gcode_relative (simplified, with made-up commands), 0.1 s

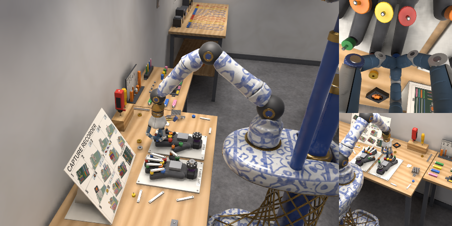R 556 -64 57, 1 0 -100, 14 99 0, 0, tips 0 -6 131, 8 4 131, -7 4 130. Base. Camera 289 1164 1013, 14 -83 -54, -98 -18 3

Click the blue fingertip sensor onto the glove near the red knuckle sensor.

G91 G1 X0.1 Y0.0 Z3.1
M100 (thumb) 0.0 -4.0 2.1
M100 (index) 5.0 2.5 3.1
M100 (middle) -5.0 2.5 3.0
